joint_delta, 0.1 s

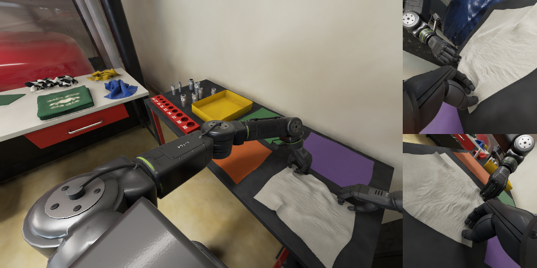R joints 88 55 -106 80 128 -52 -68, 547 -259 13, 0 1 -100, 26 97 1, 11, tips 13 28 104, 18 52 105, 3 51 105, -10 53 102, -23 55 92. L joints 76 -1 -82 38 109 -65 -79, 599 -84 13, 13 -5 -99, 26 97 -1, 12, tips 13 -27 104, 18 -51 105, 3 -52 105, -11 -53 102, -23 -55 92. Torso joints 586. Base. Head 36 44. Camera 120 47 510, 58 43 -69, 59 -81 0

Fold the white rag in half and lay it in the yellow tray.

R496507502496501493490503t500495500i499500501m500498500r500501500l500500500 L499505502496500496492499t500502501i500504499m501500500r500499500l500500500
